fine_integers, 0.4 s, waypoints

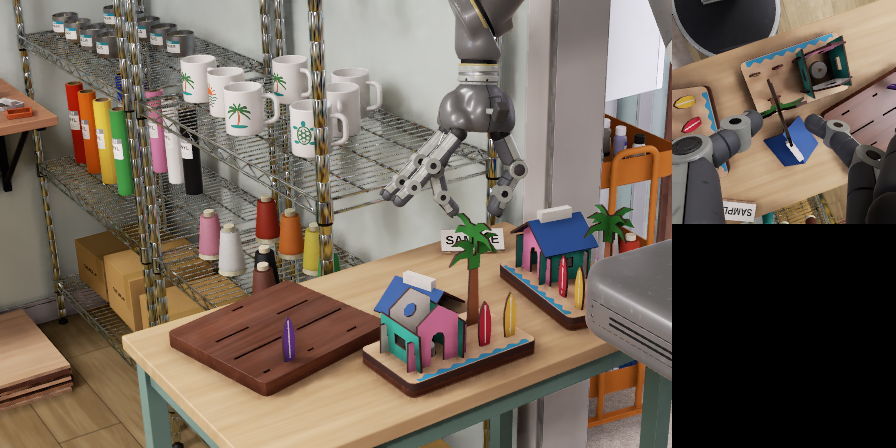R 476 103 226, -19 17 -97, 30 95 11, 44, tips 0 -35 176, 30 121 160, 0 33 178, -30 124 158. Camera -804 1005 837, 82 -43 -38, -48 -88 -4
47588,10295,22638,-4318,-28849,-2056,4410,0,-3479,17595,3035,12143,15995,0,3261,17814,-3034,12356,15809

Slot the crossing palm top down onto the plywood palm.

47541,10279,22676,-8545,-28591,-2003,4448,0,-3499,17589,3034,12583,15560,0,3249,17833,-3034,12516,15646
